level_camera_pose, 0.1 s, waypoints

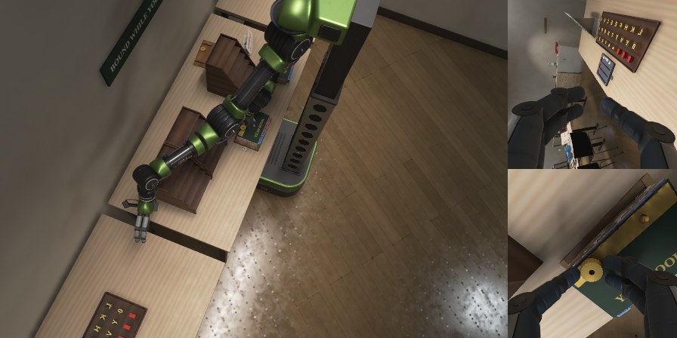R 73 1635 819, 1 100 1, 88 -1 48, 27, tips 0 -22 145, 12 21 147, -12 22 146. L -305 1423 250, -12 37 -92, -1 93 38, 18, tips 0 18 146, 12 -17 147, -12 -17 147. Base. Camera 1723, 7 94 35, 100 -7 0
R518909455501600501588499548027t500500500i500500500m500500500 L424856313488537408499593538018t500500500i500500500m500500500 B500500500

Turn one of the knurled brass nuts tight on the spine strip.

R518909455500600500565500576021t500504500i500495500m500495500 L424856313488537408500593537018m500499499
